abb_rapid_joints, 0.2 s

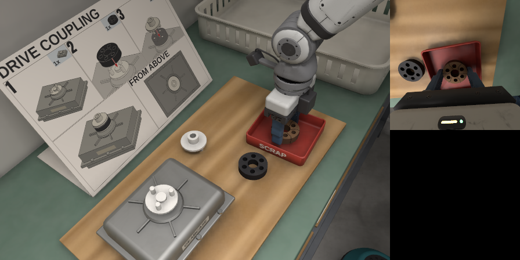R joints -4 17 126 0 36 4, 464 26 876, 0 0 -100, 1 -100 0, 57. Torso joints 435. Camera 253 501 1442, 48 -47 -74, -77 -63 -9
MoveAbsJ [-3.8,17.5,126.4,-0.4,36.2,3.7], vmax, fine, tool0;
g_MoveTo 57.3;
Set_torso [435.5];

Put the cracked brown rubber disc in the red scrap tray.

MoveAbsJ [-3.8,18.2,126.6,-0.3,35.1,3.7], vmax, fine, tool0;
g_MoveTo 53.6;
